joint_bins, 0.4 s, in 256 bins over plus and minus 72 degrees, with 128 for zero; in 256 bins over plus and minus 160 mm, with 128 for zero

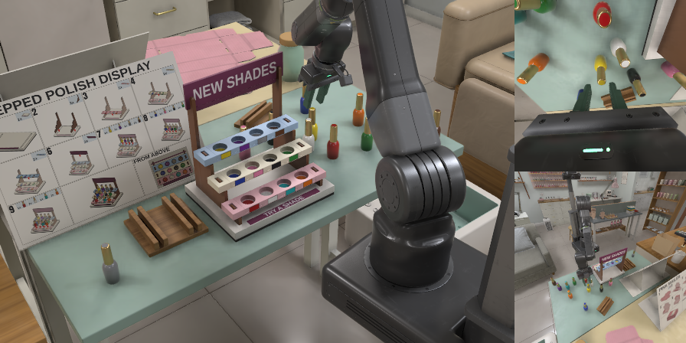R joints 24 46 82 9 35 -24, 577 -279 118, 30 -3 -95, 12 99 0, 33. Torso joints 539. Base. Camera -408 765 921, 62 -53 -58, -67 -74 -3

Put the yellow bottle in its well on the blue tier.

128 128 128 128 128 128 77 128 128 128 128
